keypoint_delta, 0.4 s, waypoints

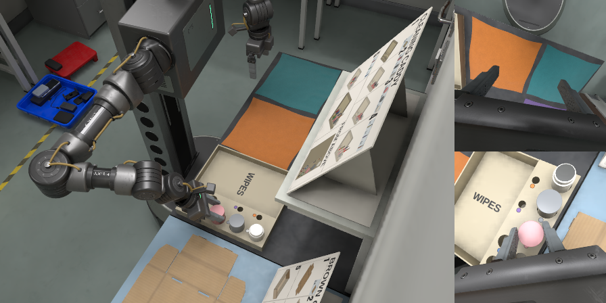R -122 1178 668, 55 83 12, 22 0 -98, 44. L 26 1039 1145, 0 100 0, 39 0 92, 110. Base. Camera 1253, -6 80 60, 100 8 0

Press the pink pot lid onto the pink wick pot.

R500506500502500491498500510 L500500500
